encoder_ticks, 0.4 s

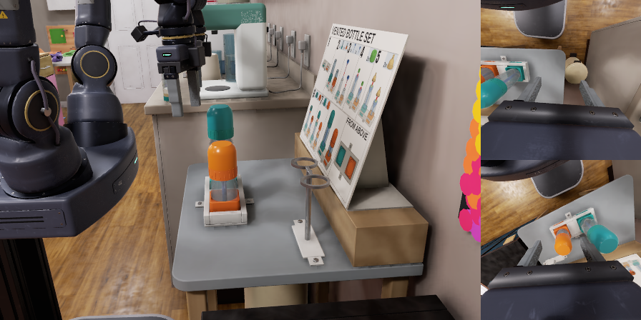R joints -68 18 -38 116 -10 59 53, 332 -70 246, 4 -1 -100, 30 95 0, 78. L joints 23 2 32 123 -24 62 22, 324 219 232, 0 0 -100, 0 100 0, 77. Torso joints 538. Base. Camera 440 -873 432, 0 93 -36, 100 -1 -3
1276,2250,1618,3368,1937,2715,2653,78,2306,2069,2413,3443,1779,2749,2295,77,538,0,0,2048

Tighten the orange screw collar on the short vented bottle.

1100,2149,1634,3460,1722,2697,2881,78,2306,2069,2413,3443,1777,2747,2296,77,538,0,0,2048
